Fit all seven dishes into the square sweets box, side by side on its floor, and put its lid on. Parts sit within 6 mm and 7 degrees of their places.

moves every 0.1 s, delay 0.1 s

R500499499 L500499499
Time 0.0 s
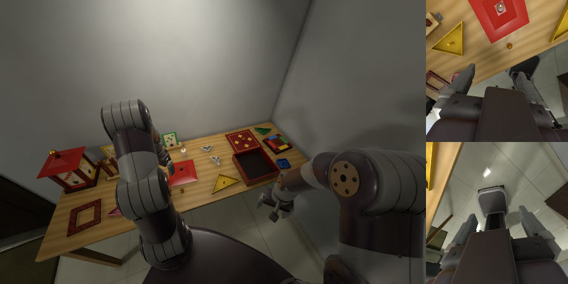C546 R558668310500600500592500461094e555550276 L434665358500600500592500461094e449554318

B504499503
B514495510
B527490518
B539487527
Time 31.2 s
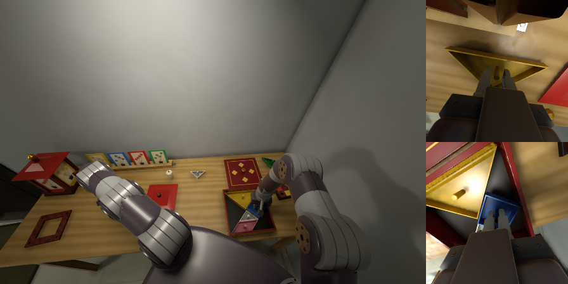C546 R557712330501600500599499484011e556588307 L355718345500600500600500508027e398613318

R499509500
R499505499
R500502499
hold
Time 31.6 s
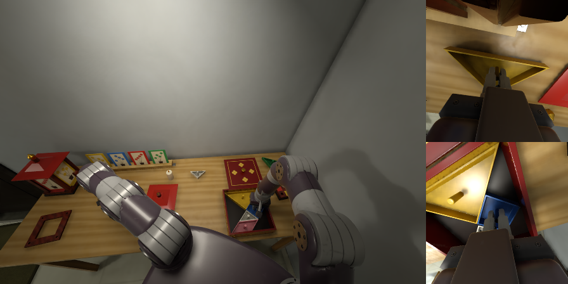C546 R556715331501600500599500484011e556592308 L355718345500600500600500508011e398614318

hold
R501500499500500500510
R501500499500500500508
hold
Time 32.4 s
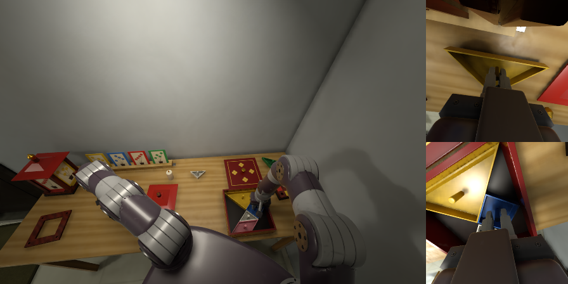C546 R556713330501600500599499484019e556591307 L355715345501600499600499508011e398613318

R525471496500507501500 L512444499497499496500
R539480494500512500506 L527446499497498496500
R547491493500516500500 L546460499497496497500
R549498493500518500511 L558476498497495498500
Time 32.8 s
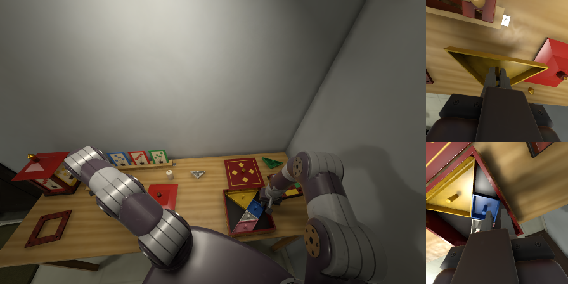C546 R568703329500600501596500471025e563581303 L363694346506600495599494511011e402595318

R547500493500519499500 L563488497498495499500
R544500493500519499506 L564496496499495499500
R542500493500519500500 L564498495499494499500
R542500494499519500500 L565498494499493500500
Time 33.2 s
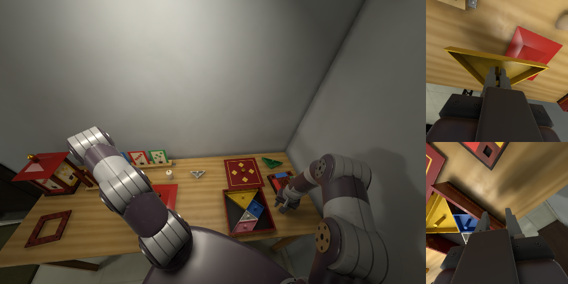C546 R588703326499600501584501445037e576582299 L389690344507600493598495519011e414578320

R543501494500520499500 L566499494498493501500
R545501493500519499500 L566499493498493501500
R546502493500518499500 L565499492499492501500
R544503493500516499500 L565499491499492501500
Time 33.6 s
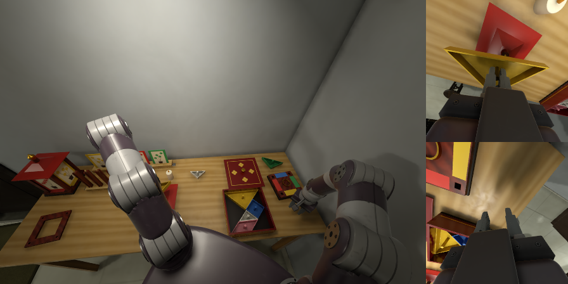C546 R606703324499600500565501424037e588584295 L417690342504600492596498529011e428569324

R540503494500513499500 L565499491499492501500
R532504495500510499500 L565499490499492501500
R522506496500506500500 L565499489499492501500
R512505497500503500500 L565499488499492502500
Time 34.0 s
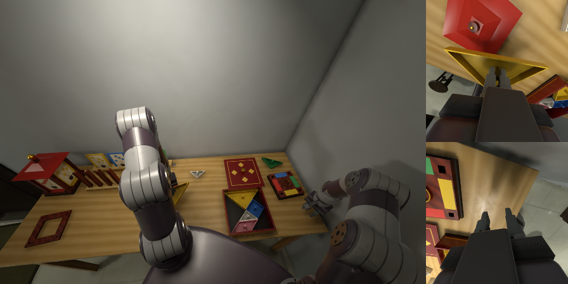C546 R622705322500600500550500413037e597589292 L445690338502600491591502541011e446565328

R505502499 L565499488499491502500
L564499487500491502500
L564499486500492503500
L564499485501493503500
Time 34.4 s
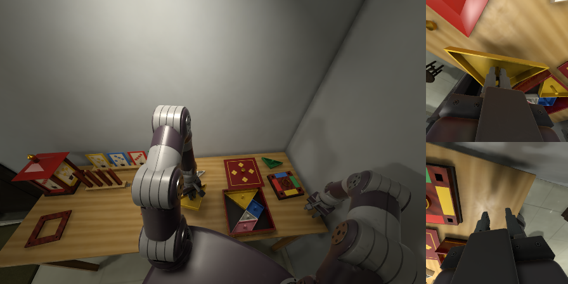C546 R624706322500600500548500412037e599591291 L473690333498599490585507553011e469564329

L563499484501493502500
L563499484501492501500
L563499483501492501500
L563500482502493501500
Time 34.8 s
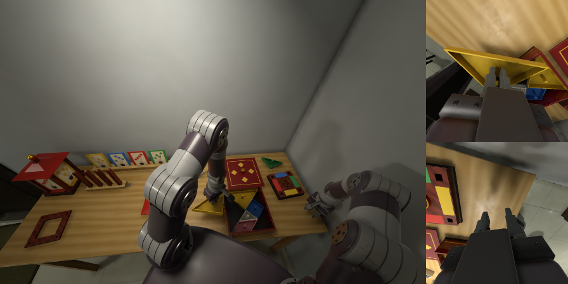C546 R624706322500600500548500412037e599591292 L500690327493599492578511562011e493564321

L562500481502494501500
L561501481501494501500
L560502481501495500500
L553504482502496498500
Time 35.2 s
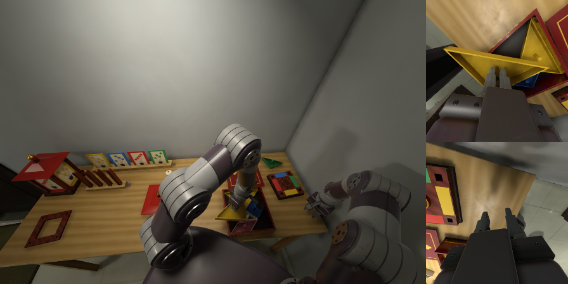C546 R624706322500600500548500412037e598591292 L526690319490599494571511569011e511567310

L544507484503497496500
L533510488503497494500
L522512491503498493500
L512510494502499494500
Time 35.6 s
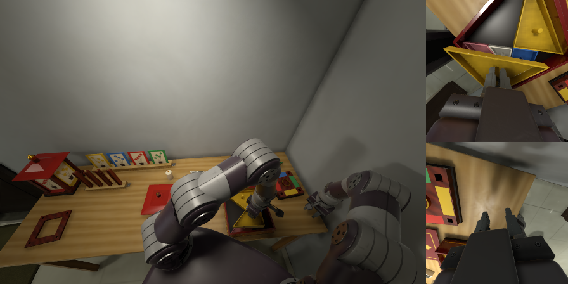C546 R623706322500600500548500412037e598591292 L544694313496600498568504573011e521573303

L504505497501500497500
hold
hold
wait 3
R497498500 L498499500
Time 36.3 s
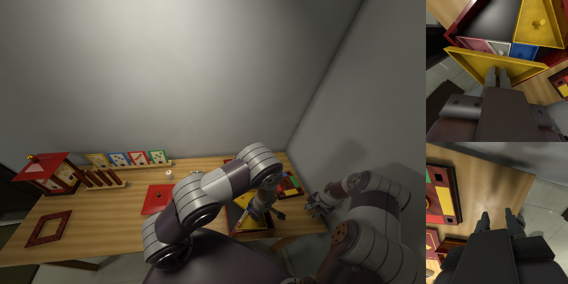C546 R624706322500600500548500412037e598591292 L546697312500600499568501573011e522575301

hold
L498499500
hold
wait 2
B500498506
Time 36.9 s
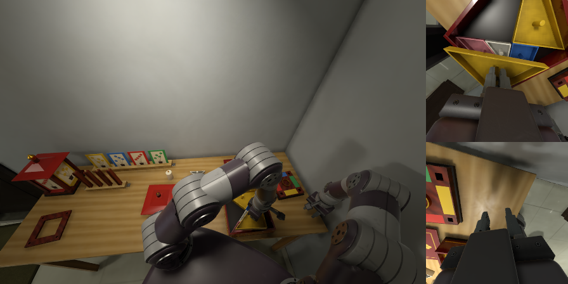C546 R623706322500600500548500412037e598590292 L546697313500600499568501573011e522575302

B501494516
B501490527
B501486537
B502482547
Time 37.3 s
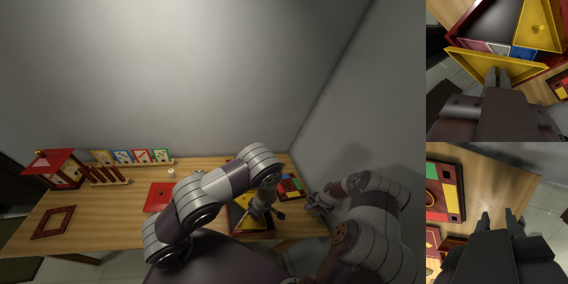C546 R623706322500600500548500412037e599590292 L546697313500600499568501573011e523575302

B502479556
B503476563
B503474569
B504472574
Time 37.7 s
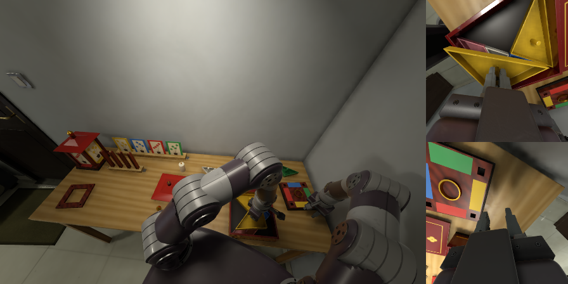C546 R623706322500600500548500412037e598590292 L546697313500600499568501573011e523575302

B504471577
B504471578
B504472577
B504472575
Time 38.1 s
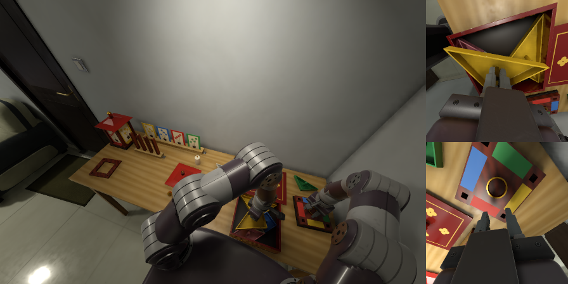C546 R623706322500600500548500412037e598591292 L546697313500600499568501573011e522575302

B503473571
B503476566
B503478559
B502481551
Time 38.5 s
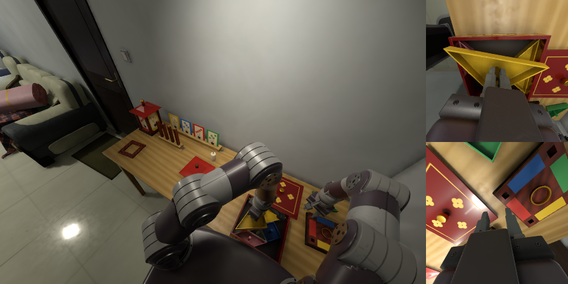C546 R623706322500600500548500412037e598590292 L546697313500600499568501573011e522575302

B501485541
B501488531
B501492520
B500497509
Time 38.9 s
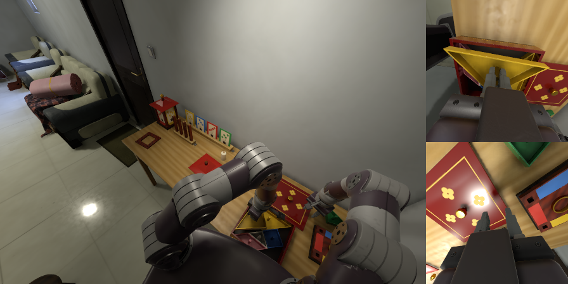C546 R623706322500600500548500412037e598590292 L545697313500600499568501573011e522575302

hold
hold
hold
hold
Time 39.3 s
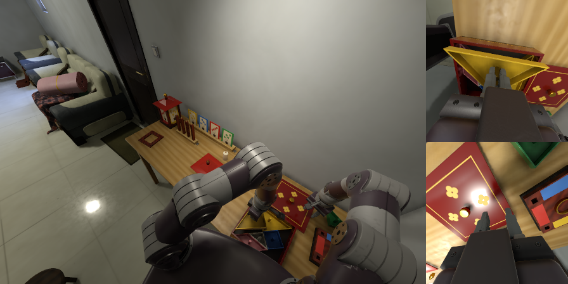C546 R623706322500600500548500412037e598590292 L546697313500600499568501573011e522575302

R511498497 L499502500500498500500
R523496495 L498505500500497500500
R534496492 L498504500
R542497490500499500500
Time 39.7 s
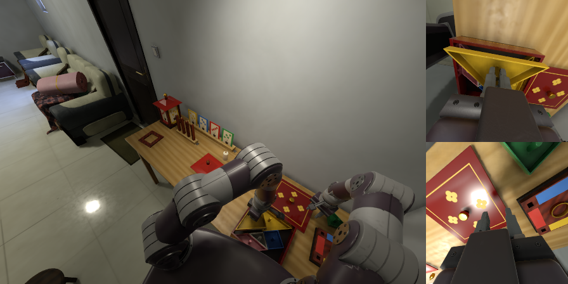C546 R628705321500600500548500412037e601591290 L546698313499600499567501575011e523576302

R547499489
R548500489500499499500
R542500491
R534500492
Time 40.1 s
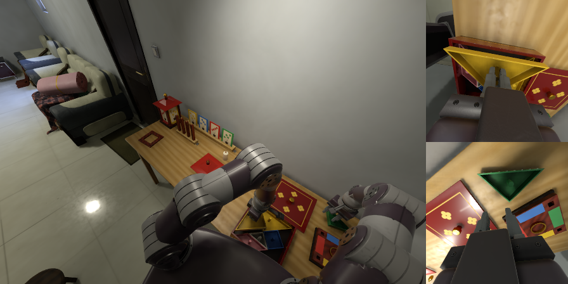C546 R648705317499600500549501413037e610599285 L545699313500600499566501575011e523576302

R525501494
R517501496
R508500498
R501500499
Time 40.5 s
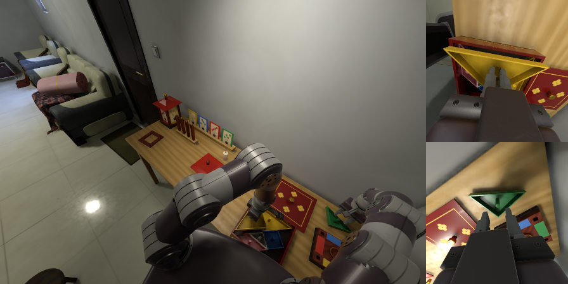C546 R660706314499600500550501413037e615606282 L545699313500600499566501575011e523576302

hold
hold
R500502500 L499503499
R501506501 L499507499
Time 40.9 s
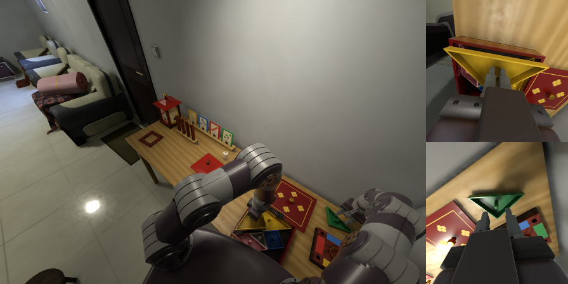C546 R661706314500600500550500413037e615607282 L545699313500600499566501575011e523576302

R502512502500499500500 L499511499
R502515502 L498514500501499500500
R500517501500500499500 L497515500
R499515500500500499491 L498515499500500499500
